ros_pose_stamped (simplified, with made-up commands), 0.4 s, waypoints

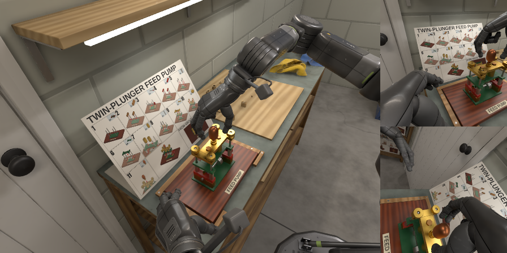R 520 -79 194, 0 0 -100, 91 41 0, 50, tips 14 15 124, 24 79 125, 6 79 125, -10 39 64, -21 39 58. L 519 139 152, -13 -60 -79, -89 43 -18, 96, tips 15 12 123, 21 -106 124, 4 -106 125, -13 -107 122, -28 -104 102. Base. Camera 426 362 610, 26 -71 -65, -96 -28 -8
right_pose: {position: {x: 0.5204, y: -0.0789, z: 0.1944}, orientation: {x: 0.545, y: 0.839, z: 0.001, w: 0.001}}
right_gripper: {position: 0.0497}
right_thumb: {thumb_x: 0.0141, thumb_y: 0.0147, thumb_z: 0.1240}
right_index: {index_x: 0.0244, index_y: 0.0794, index_z: 0.1249}
right_middle: {middle_x: 0.0063, middle_y: 0.0793, middle_z: 0.1253}
right_ring: {ring_x: -0.0098, ring_y: 0.0394, ring_z: 0.0639}
right_little: {little_x: -0.0215, little_y: 0.0386, little_z: 0.0584}
left_pose: {position: {x: 0.5192, y: 0.1387, z: 0.1519}, orientation: {x: 0.478, y: -0.816, z: 0.240, w: 0.220}}
left_gripper: {position: 0.0960}
left_thumb: {thumb_x: 0.0151, thumb_y: 0.0120, thumb_z: 0.1231}
left_index: {index_x: 0.0211, index_y: -0.1057, index_z: 0.1242}
left_middle: {middle_x: 0.0040, middle_y: -0.1062, middle_z: 0.1253}
left_ring: {ring_x: -0.0125, ring_y: -0.1069, ring_z: 0.1215}
left_little: {little_x: -0.0281, little_y: -0.1044, little_z: 0.1022}
base: {forward: 0.0000, left: 0.0000, turn_left: 0.000}

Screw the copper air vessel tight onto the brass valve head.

right_pose: {position: {x: 0.5192, y: -0.0797, z: 0.2246}, orientation: {x: 0.545, y: 0.839, z: 0.000, w: 0.001}}
right_gripper: {position: 0.0501}
right_thumb: {thumb_x: 0.0137, thumb_y: 0.0142, thumb_z: 0.1240}
right_index: {index_x: 0.0234, index_y: 0.0794, index_z: 0.1249}
right_middle: {middle_x: 0.0058, middle_y: 0.0801, middle_z: 0.1252}
right_ring: {ring_x: -0.0099, ring_y: 0.0395, ring_z: 0.0648}
right_little: {little_x: -0.0213, little_y: 0.0387, little_z: 0.0589}
left_pose: {position: {x: 0.5193, y: 0.1383, z: 0.1520}, orientation: {x: 0.479, y: -0.816, z: 0.239, w: 0.220}}
base: {forward: -0.0001, left: -0.0001, turn_left: 0.000}
